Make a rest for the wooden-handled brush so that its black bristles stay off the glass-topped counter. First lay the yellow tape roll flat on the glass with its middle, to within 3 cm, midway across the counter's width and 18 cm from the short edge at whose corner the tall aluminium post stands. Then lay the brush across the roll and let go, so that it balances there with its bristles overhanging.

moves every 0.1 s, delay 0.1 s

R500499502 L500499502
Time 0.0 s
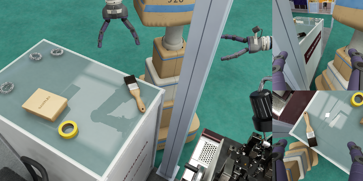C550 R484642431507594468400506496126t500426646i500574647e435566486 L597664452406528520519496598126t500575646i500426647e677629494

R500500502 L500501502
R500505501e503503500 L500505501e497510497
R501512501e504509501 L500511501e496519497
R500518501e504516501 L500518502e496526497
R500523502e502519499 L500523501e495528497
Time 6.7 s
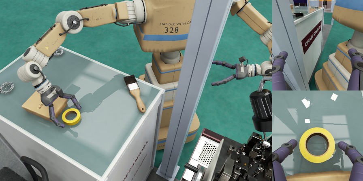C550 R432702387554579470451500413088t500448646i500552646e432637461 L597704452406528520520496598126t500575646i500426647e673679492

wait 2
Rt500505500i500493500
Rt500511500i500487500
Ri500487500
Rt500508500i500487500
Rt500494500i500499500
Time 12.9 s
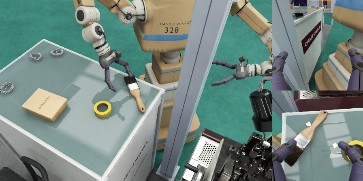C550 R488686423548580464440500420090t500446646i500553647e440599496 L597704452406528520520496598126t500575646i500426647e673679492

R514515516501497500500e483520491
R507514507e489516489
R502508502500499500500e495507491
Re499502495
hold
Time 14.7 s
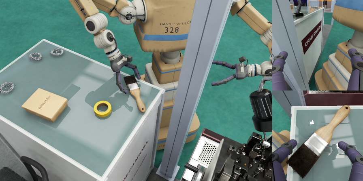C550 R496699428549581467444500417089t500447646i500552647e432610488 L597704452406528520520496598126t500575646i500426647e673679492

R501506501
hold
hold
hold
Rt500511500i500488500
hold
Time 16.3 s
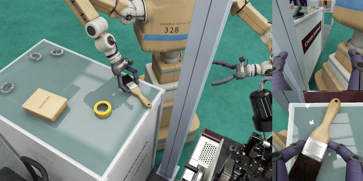C550 R497702428549581467444500417047t500465645i500529646e431612485 L597704452406528520520496598126t500575646i500426647e673679492

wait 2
R501491501
R500483500500501500500
R494473496500505500500
R487468491500510500500
R477471483500514500500
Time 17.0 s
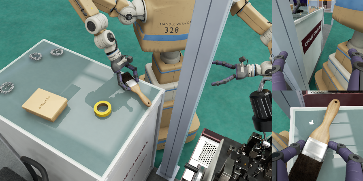C550 R496696427548581466442500419047t500466645i500530646e432609489 L597704452406528520520496598126t500575646i500426647e673679492

R469480475500517500500e506490509
R464488470500518500500
R462495470500518500500
R462499470499518500500
R465502472499517501500
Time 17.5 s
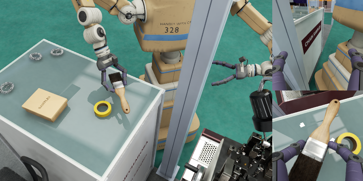C550 R479687414536581454421501439047t500466645i500530646e434605494 L597704452406528520520496598126t500575646i500426647e673679492

R470507476500515501500
R476510481500512501500
R486512489499507501500
R494511496499503500500
R498506501
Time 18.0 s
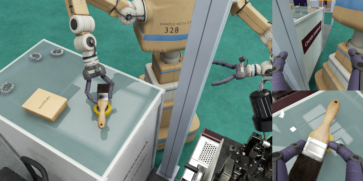C550 R465692402524581447409500459047t500466645i500530646e433608488 L597704452406528520520496598126t500575646i500426647e673679492

hold
hold
hold
R501498501
hold
R501500501
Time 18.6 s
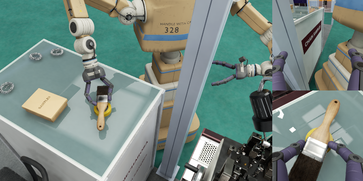C550 R464694401524581446409500460047t500466645i500530646e433609487 L597704452406528520520496598126t500575646i500426647e673679492

R501505501
R501507502499501501500
R500506502
R500502502500500500500
R501500502
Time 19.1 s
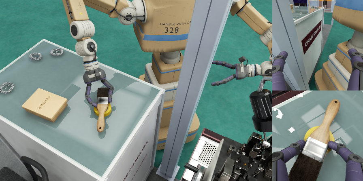C550 R464697401523581446408499460047t500466645i500530646e432611486 L597704452406528520520496598126t500575646i500426647e673679492

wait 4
R500498501t500519495i500472491
Rt500506499i500490498
Rt500499500i500501500
Rt500497500i500503500
Rt500495500i500504500
Rt500494500i500508500
Rt500496500
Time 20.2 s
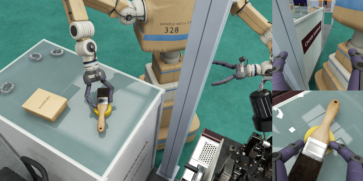C550 R464697401523581446408500460056t500461645i500534646e432611485 L597704452406528520520496598126t500575646i500426647e673679492

Rt500500501
R501497502t500499500i500504500
R500490503t500499500
R499481504t500495500i500506500
R497469510t500488500i500513500
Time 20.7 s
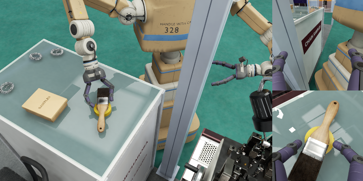C550 R464695402523581446408500460067t500458646i500541646e432610486 L597704452406528520520496598126t500575646i500426647e673679492

R495460517
R491457525i500508500
R488459530e499497543
R487464532e492509541
R488473530e490514533
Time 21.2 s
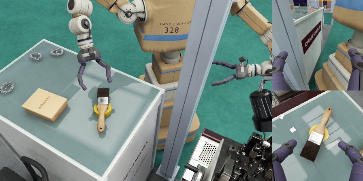C550 R460676413523581445408500460090t500446646i500553647e434604504 L597704452406528520520496598126t500575646i500426647e673679492

R490481523e492513522
R493487516e494511513
R497493508e496506504
hold
hold
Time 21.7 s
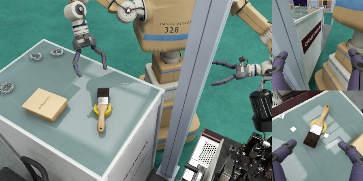C550 R456668421523581446408500460090t500446646i500553647e430610516 L597704452406528520520496598126t500575646i500426647e673678492

hold
hold
hold
hold
hold
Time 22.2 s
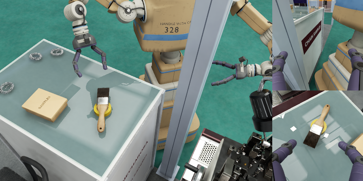C550 R456669421523581446408500460090t500446646i500553647e430610516 L597704452406528520520496598126t500575646i500426647e673678492

hold
hold
hold
hold
hold
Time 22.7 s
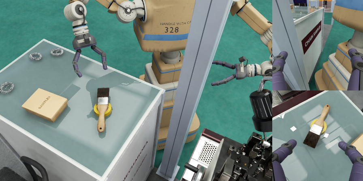C550 R456669421523581446408500460090t500446646i500553647e430610516 L597704452406528520520496598126t500575646i500426647e673678492

done
